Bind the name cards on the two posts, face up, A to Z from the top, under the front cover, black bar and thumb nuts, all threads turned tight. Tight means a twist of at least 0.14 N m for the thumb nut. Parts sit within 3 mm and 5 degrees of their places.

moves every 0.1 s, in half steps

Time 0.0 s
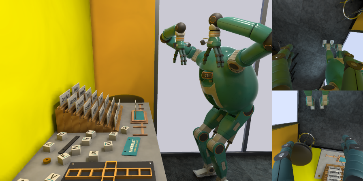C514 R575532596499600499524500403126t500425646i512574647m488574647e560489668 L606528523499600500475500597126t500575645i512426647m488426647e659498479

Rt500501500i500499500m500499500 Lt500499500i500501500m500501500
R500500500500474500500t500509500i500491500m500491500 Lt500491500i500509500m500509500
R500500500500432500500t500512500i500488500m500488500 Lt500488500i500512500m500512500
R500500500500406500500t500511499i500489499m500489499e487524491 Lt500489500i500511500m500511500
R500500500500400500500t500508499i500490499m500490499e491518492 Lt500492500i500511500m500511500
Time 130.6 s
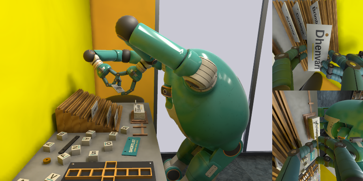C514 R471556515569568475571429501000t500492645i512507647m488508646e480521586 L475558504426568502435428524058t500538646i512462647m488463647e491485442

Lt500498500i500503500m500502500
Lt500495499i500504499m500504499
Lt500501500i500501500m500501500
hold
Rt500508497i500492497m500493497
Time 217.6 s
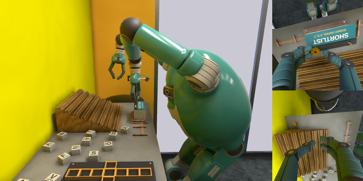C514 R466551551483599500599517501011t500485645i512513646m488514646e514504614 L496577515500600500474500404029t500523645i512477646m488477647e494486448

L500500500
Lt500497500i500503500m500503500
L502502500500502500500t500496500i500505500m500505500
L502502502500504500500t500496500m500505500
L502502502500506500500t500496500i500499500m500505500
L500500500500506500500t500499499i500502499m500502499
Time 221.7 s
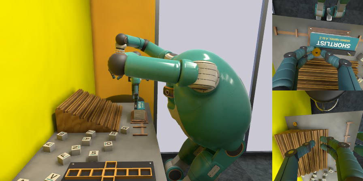C514 R466551551483598500598517501011t500485645i512513646m488514646e514504614 L496577515499600500501500400015t500515644i512483646m488484646e482520443

L502502500500526500500t500484493i500513495m500513495
hold
hold
L502498500500496498500t500487494i500510496m500510496
L502496500500494498500t500495498i500504499m500504499
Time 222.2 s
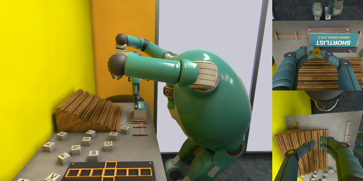C514 R466551551483598500598517501011t500485645i512513646m488514646e514504614 L497577515500600500496500400015t500516644i512483646m488485646e482520443

L500496500500494500500t500501500i500499500m500499500
L500498500500486502500t500502500i500498500m500498500
L500498500500452502500t500503500i500497500m500497500
L500498500500414500500t500503500i500497500m500497500
L500500500500398500500i500498500
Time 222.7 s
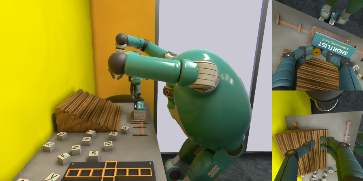C514 R466551551483598500598517501011t500485645i512513646m488514646e514504614 L497576515500600500541500409023t500520644i512480646m488480646e482519443

L500500500500396500500e504482503
L502500502500394502500t500502500i500499500m500499500
L502500502500394502500m500499500
L502502500500394500500t500502501
L498500500500394500500i500499500m500499500
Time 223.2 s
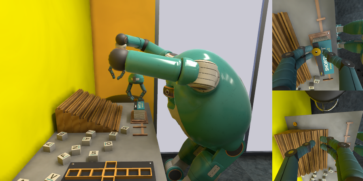C514 R466551551483598500598517501011t500485645i512513646m488514646e514504614 L497577516500600500599500485027t500522645i512479646m488479646e483515444

L498500502500394502500m500499500
L500500502500394502500t500501500
L502500502500394502500e504478499
L500500500500394502500
L498500502500394502500
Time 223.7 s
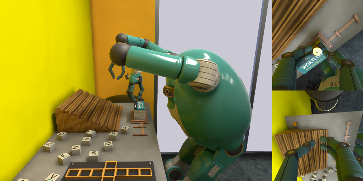C514 R466551551483598500598517501011t500485645i512513646m488514646e514504614 L497576516500600500565500576028t500523645i512478646m488478646e484510444

L498502502500396500500
L498498500502394500500
L498498500502394502500e506478499
L498500500500394502500
L498500500500394502500
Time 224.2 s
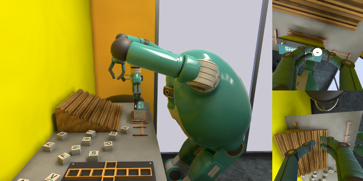C514 R466551551483599500598517501011t500485645i512513646m488514646e514504614 L497576516500600500481500598028t500523645i512478646m488478646e485506444

L498500500500394502500
L498500500500394500500e510472502
L498500498500396500500
L498500498500396502500
L498500498500394502500
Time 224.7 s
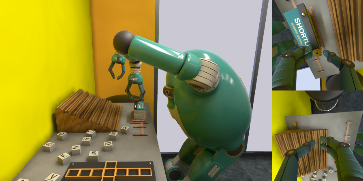C514 R466551551483598500598517501011t500485645i512513646m488514646e514504614 L496577516500600500407500536028t500523645i512478646m488478646e487499445

L498500498500394500500
L500500498502394500500
L500500498500394502500
L500498498500394502500
L500500500500394500500
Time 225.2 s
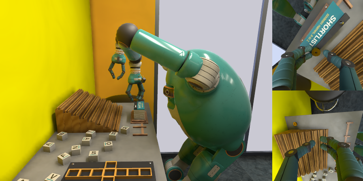C514 R466551551483598500598517501011t500485645i512513646m488514646e514504614 L496576515500600500426500433028t500523645i512478646m488478646e491492446

L500500498500396500500e520466510
L500500498500402502500
L500500500500438502500
hold
hold
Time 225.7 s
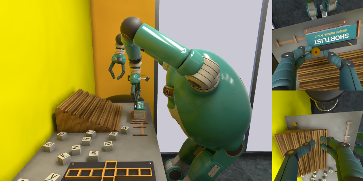C514 R466551551483598500598517501011t500485645i512513646m488514646e514504614 L496577515500600500474500403029t500523645i512478646m488478646e495486449

hold
L502500500500502500500t500496500i500503500m500504500
L504502503500504500500i500504500m500505500
L502502502500506500500t500496500i500504500
L500502500500506500500t500496500i500504500m500504500
L500500500500506500500t500499500i500500501m500501500
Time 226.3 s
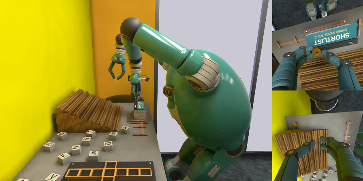C514 R466551551483598500598517501011t500485645i512513646m488514646e514504614 L497577516500600500470500404020t500519645i512481646m488482647e495486449

L500500500500506500500t500493497i500505498m500506498
L500502500500504500500t500484493i500512495m500513495
L500500500500512500500t500484493i500513495m500513495
L500500500500548498500t500487494i500511496m500511496
L500500500500584498500t500486494i500512496m500511496
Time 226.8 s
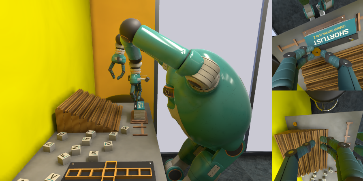C514 R466551551483598500598517501011t500485645i512513646m488514646e514504614 L497577516500600500453500412015t500516644i512483646m488485646e493488448

L500500500500602500500
L500500500500604500500
L500500500498604498500
L500500500498604498500
L502502502500606498500
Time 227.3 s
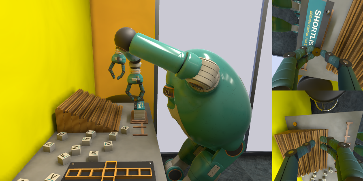C514 R466551551483598500598517501011t500485645i512513646m488514646e514504614 L496577516500600500401500489015t500516644i512483646m488485646e488497446

L502502502500606500500t500483493i500515495m500513495e490524498
L502500500500606500500t500481492i500516494m500515494
L502500500500606498500t500480491i500517493
L502500500500604498500t500483492i500514494m500513495e494516499
L502500500500604500500t500482492
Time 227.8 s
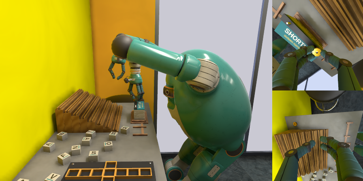C514 R466551551483598500598517501011t500485645i512513646m488514646e514504614 L496577517500600500437500578014t500516644i512484646m488486646e486503445

L504500501500606500500i500515494
L502500500500604498500
L502500500500604498500
L502500500500606500500t500483492
L502500500500604500500e496512499
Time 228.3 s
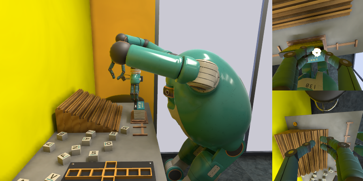C514 R466551551483598500598517501011t500485645i512513646m488514646e514504614 L497577517500600500531500595015t500516644i512483646m488485646e484509444

L502500500500606498500
L502500498500606498500
L502500498500606498500
L502500500500604500500e498512502
L502500500500604500500
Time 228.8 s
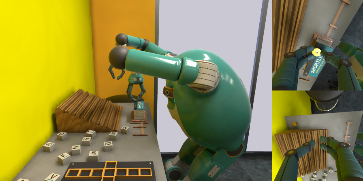C514 R466551551483598500598517501011t500485645i512513646m488514646e514504614 L497577516500600500597500525014t500516644i512483646m488485646e483513444

L502500498500606498500
L500500498500606498500
L500500500500604498500e498508498
L500502500498606500500
L500502500500606500500
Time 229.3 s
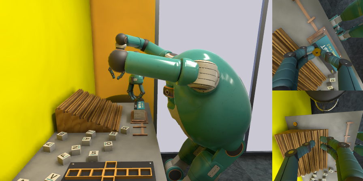C514 R466551551483598500598517501011t500485645i512513646m488514646e514504614 L497577516500600500574500432014t500516644i512483646m488485646e482517444

L500500500500606498500
L500500500500606498500
L500502502498596498500
L500502500498560500500
L502500500500522500500
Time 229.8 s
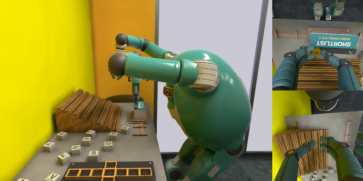C514 R466551551483598500598517501011t500485645i512513646m488514646e514504614 L496577516500600500498500400014t500516644i512484646m488486646e482520444

hold
hold
L500498500500498500500t500487495i500511496m500510497
L500496500500496500500t500495499i500504499m500503499
L500496500500494500500t500501500i500499500m500499500
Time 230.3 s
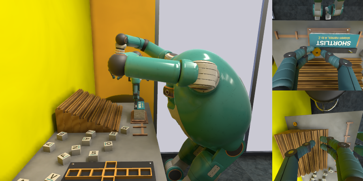C514 R466551551483598500598517501011t500485645i512513646m488514646e514504614 L497577516500600500497500400015t500516644i512483646m488485646e482520443

L500498500500488500500t500502500i500498500m500498500
L500498500500454500500t500503500i500497500m500497500e502486500
L502500500500414500500
L502500500500396502500t500502499m500498499
L500500500500396502500t500500499
